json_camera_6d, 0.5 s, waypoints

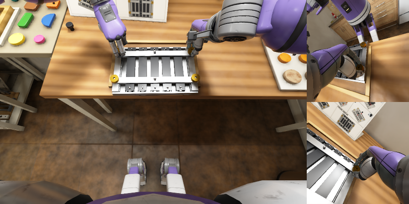R 137 -183 484, -1 37 93, -9 -93 36, 18, tips 16 31 124, 25 64 125, 6 64 125, -11 43 56. L -127 -181 483, 2 36 93, -50 -80 32, 19, tips 15 -28 124, 23 -63 125, 6 -61 125, -10 -43 56. Base. Head 0 69. Camera 435, 0 -36 -93
{"right": {"position": [0.137, -0.183, 0.484], "rotation": [-0.996, 0.080, -0.040, -0.089, -0.927, 0.365], "gripper": 0.018, "thumb": [0.016, 0.031, 0.124], "index": [0.025, 0.064, 0.125], "middle": [0.006, 0.064, 0.125], "ring": [-0.011, 0.043, 0.056]}, "left": {"position": [-0.127, -0.181, 0.483], "rotation": [-0.864, 0.475, -0.168, -0.503, -0.804, 0.318], "gripper": 0.019, "thumb": [0.015, -0.028, 0.124], "index": [0.023, -0.063, 0.125], "middle": [0.006, -0.061, 0.125], "ring": [-0.010, -0.043, 0.056]}, "base": [0.000, 0.000, 0.000], "head": [-0.001, 1.200]}

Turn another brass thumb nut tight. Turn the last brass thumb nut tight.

{"right": {"position": [0.137, -0.183, 0.484], "rotation": [-0.848, -0.494, 0.192, 0.530, -0.792, 0.304], "gripper": 0.004, "thumb": [0.019, 0.052, 0.117], "index": [0.022, 0.052, 0.121], "middle": [0.006, 0.054, 0.121], "ring": [-0.011, 0.043, 0.056]}, "left": {"position": [-0.128, -0.180, 0.484], "rotation": [-0.994, -0.103, 0.044, 0.112, -0.926, 0.362], "gripper": 0.004, "thumb": [0.017, -0.049, 0.117], "index": [0.022, -0.053, 0.121], "middle": [0.006, -0.052, 0.121], "ring": [-0.010, -0.042, 0.056]}, "base": [0.001, 0.000, 0.000], "head": [-0.001, 1.200]}
